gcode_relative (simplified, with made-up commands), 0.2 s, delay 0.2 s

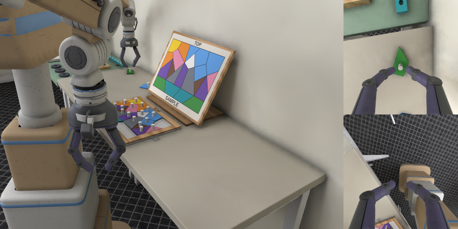R 236 -341 156, 0 0 -100, -100 0 0, 23, tips 0 -20 146, 0 20 146. L 241 702 43, 0 0 -100, 92 38 0, 23, tips 0 20 146, 0 -19 147. Base. Camera 343 -848 528, 7 89 -45, 100 -7 2

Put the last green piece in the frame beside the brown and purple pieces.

T2 G91 G1 X0.1 Y-1.6 Z-7.0 A0.0 B0.0 C0.0 S22.4
